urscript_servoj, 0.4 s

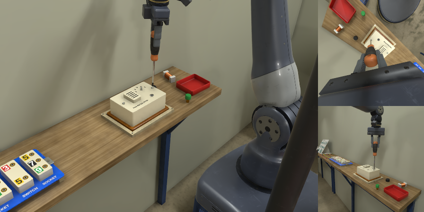R joints 1 28 71 2 79 -64, 541 1 258, 3 3 -100, -89 45 -1, 31. Torso joints 524. Base. Camera -242 671 720, 61 -55 -57, -64 -76 4
servoj([0.0110, 0.4956, 1.2341, 0.0278, 1.3842, -1.1159])
rq_move(183)
set_torso([0.524])
set_base([0.000, 0.000, 0.0000])

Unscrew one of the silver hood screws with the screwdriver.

servoj([-0.0030, 0.4900, 1.2417, 0.0051, 1.3768, -0.1303])
rq_move(205)
